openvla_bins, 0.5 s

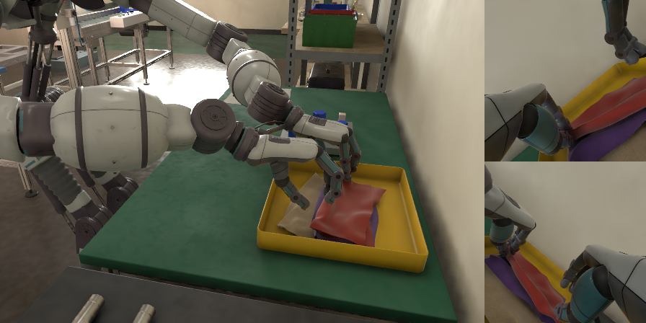R 145 68 753, 45 83 34, 89 -38 -25, 30, tips 22 33 153, 30 83 155, 6 83 154. L 248 27 919, 45 84 32, -82 24 53, 0, tips 21 -47 154, 30 -63 155, 6 -60 154. Base. Camera 1303, 0 -88 -47

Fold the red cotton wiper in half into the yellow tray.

128 128 128 128 128 128 64 128 128 128 128 128 128 128 128 128 140 116 115 128 128 128 0 128 128 128 128 128 128 128 128 128 128 128 128
